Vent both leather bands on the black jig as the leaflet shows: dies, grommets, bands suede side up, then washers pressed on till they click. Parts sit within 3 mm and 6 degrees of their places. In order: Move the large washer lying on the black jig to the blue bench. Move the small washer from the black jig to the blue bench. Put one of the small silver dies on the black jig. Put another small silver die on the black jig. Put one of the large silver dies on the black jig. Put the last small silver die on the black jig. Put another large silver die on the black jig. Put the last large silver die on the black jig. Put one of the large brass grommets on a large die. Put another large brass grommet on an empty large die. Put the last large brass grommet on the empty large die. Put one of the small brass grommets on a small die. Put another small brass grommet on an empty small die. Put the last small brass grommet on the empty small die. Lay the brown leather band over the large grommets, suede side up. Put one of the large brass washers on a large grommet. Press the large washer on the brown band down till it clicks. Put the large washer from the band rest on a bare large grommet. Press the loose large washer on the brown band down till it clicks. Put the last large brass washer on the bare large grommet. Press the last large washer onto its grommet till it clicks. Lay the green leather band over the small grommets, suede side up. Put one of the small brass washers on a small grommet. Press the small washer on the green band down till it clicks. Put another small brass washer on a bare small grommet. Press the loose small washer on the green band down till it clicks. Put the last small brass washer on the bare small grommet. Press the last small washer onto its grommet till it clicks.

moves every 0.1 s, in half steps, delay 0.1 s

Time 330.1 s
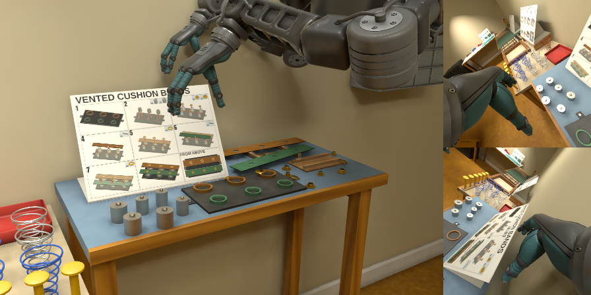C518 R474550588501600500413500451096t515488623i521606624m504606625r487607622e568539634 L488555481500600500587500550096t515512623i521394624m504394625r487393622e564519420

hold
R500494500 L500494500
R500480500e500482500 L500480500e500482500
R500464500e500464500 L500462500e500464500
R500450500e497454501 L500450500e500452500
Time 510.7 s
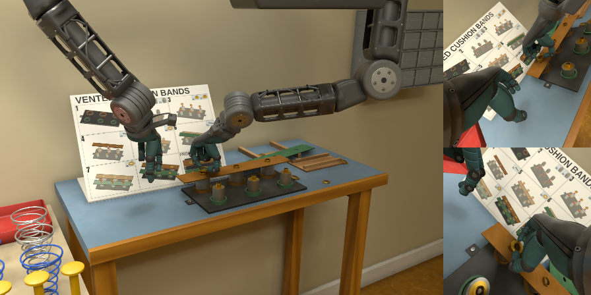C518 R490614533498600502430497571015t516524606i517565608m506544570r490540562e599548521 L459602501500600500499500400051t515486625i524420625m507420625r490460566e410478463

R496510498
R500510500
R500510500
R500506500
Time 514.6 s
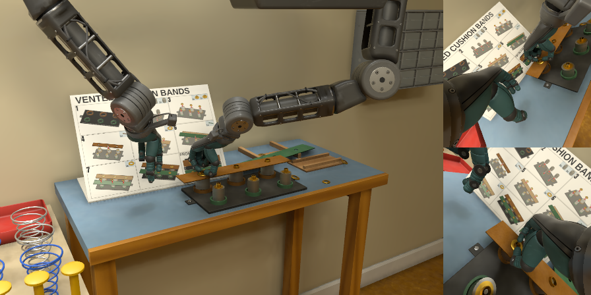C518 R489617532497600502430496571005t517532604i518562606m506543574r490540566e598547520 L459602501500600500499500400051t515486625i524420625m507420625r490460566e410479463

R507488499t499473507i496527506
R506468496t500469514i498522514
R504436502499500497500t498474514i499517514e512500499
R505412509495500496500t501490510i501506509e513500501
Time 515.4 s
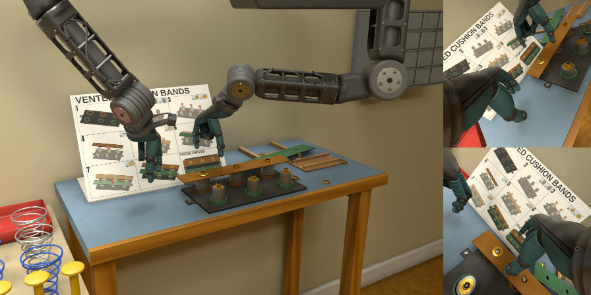C518 R496594539502600498430502571055t516499625i515595626m506543574r490540566e606548522 L459602501500600500499500400051t515486625i524420625m507420625r490460566e410478463

R570490589494500493500
R569498590494500493500
R569500590494502493500e551496552
R570500589494502493500
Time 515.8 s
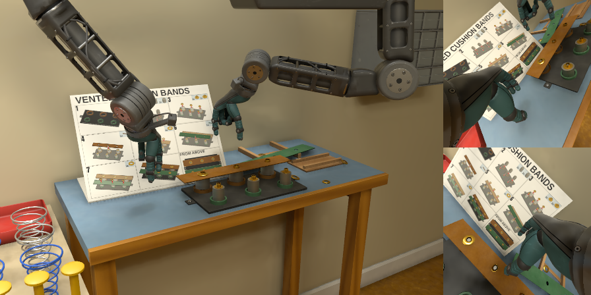C518 R508592555505600494430508571055t515499624i515594626m506543574r490540566e614548528 L459602501500600500499500400051t515486625i524420625m507420625r490460566e410478463

R572502589494500493500
R570502589494500495500
R571500591494500495500
R571500591494500493500
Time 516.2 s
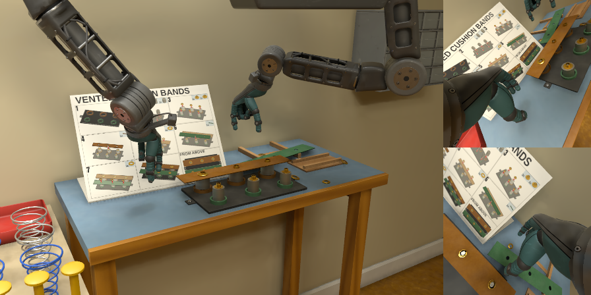C518 R523592574509599490431514571055t515499624i515594626m506543574r490540566e624546539 L459602501500600500499500400051t515486625i524420625m507420625r490460566e410478463

R572506589494500493500
R569514586494500493500
R561536578494500493500
R551560567494500493500
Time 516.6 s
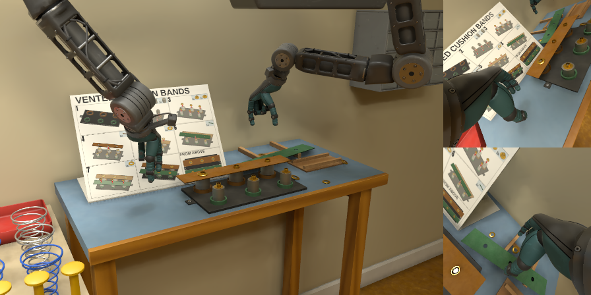C518 R538593592514598486431520570055t515499624i515594626m506543574r490540566e632542548 L459602501500600500499500400051t515486625i524420625m507420625r490460566e410478463

R535586544494502495500
R517596525494502495500
R506582507495500496500
R499556502
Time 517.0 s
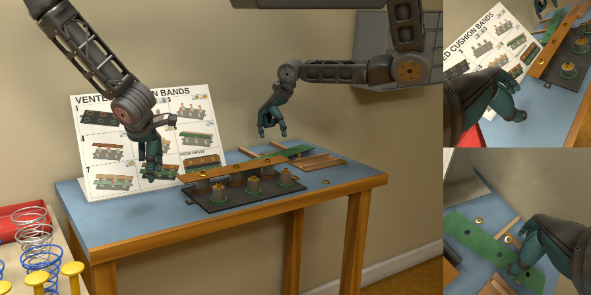C518 R546609602518597481433526569055t515499624i515594626m506543574r490540566e632541552 L459602502500600500499500400051t515486625i524420625m507420625r490460566e410478463

R500530500501500498500
R500512500
R498502499500500500500
hold
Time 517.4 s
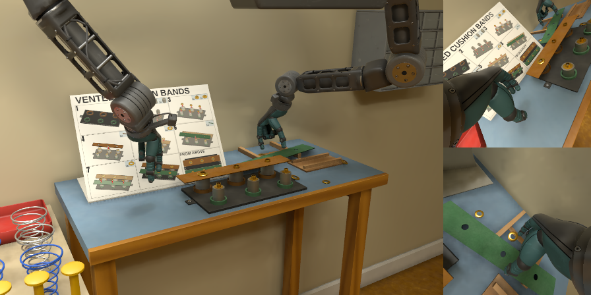C518 R545617602519596480433528569055t515499624i515594626m506543574r490540566e629542552 L459602501500600500499500400051t515486625i524420625m507420625r490460566e410478463

R500500500
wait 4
R501510492
R501520483
R502524481
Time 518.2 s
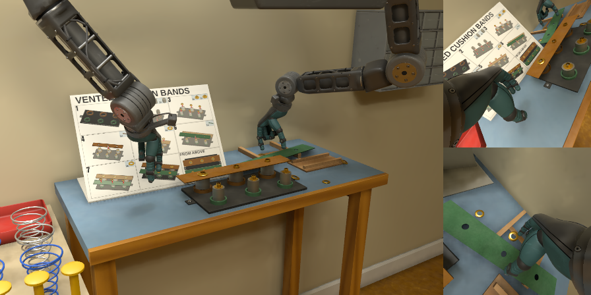C518 R546618601519596480433528569055t515499624i515594626m506543574r490540566e629542552 L459602502500600500499500400051t515486625i524420625m507420625r490460566e410478463

R500520489
R500516496
R500514500
R504508511
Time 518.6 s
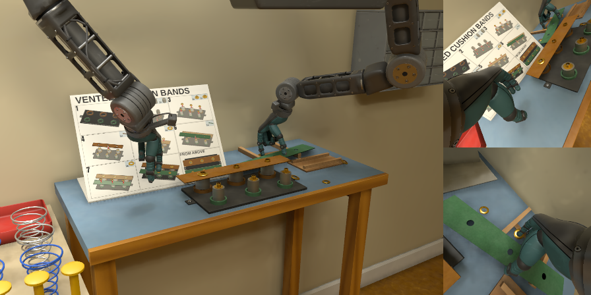C518 R546622599519596480433528569055t515499624i515594626m506543574r490540566e629543550 L459602501500600500499500400051t515486625i524420625m507420625r490460566e410478463

R507502523
R511502529
R514500533i499505499
R513500534i498509498
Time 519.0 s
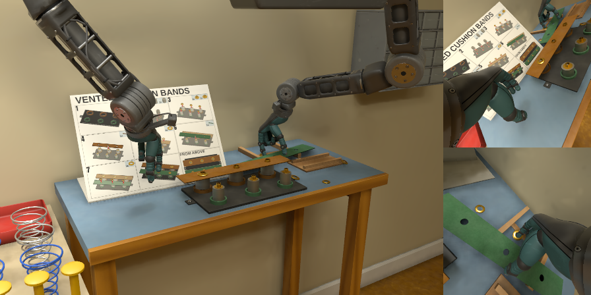C518 R547623602519596480432527568051t515499624i517586627m506543574r490540566e629542552 L459602501500600500499500400051t515486625i524420625m507420625r490460566e410478463

R511498534i497513498
R508488526i497516497
R505476518i496521497
R501472507i498513497
